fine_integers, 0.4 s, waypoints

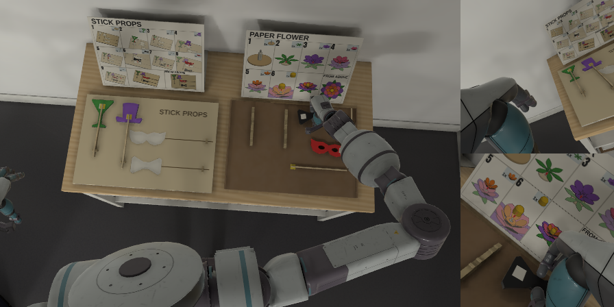R 631 -586 28, 0 0 -100, 100 -4 0, 9, tips 24 36 133, 26 77 135, 9 54 80. L 403 465 271, 0 0 -100, -100 0 0, 119, tips 21 14 152, 30 -130 154, 6 -130 154. Base. Camera 162 -167 1504, 23 -4 -97, -13 -99 1
63051,-58648,2789,22673,21709,38,877,2409,3602,13326,2635,7655,13520,896,5384,7996,40336,46471,27099,-22178,22208,13,11900,2142,1354,15193,2991,-12961,15359,581,-13012,15448,0,0,0

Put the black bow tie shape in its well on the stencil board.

63149,-58659,3889,22680,21717,44,0,2510,4599,12913,2752,6758,13116,896,5587,7836,40335,46471,27104,-22177,22206,18,11900,2138,1352,15194,2993,-12959,15360,581,-13010,15448,-4,1,2
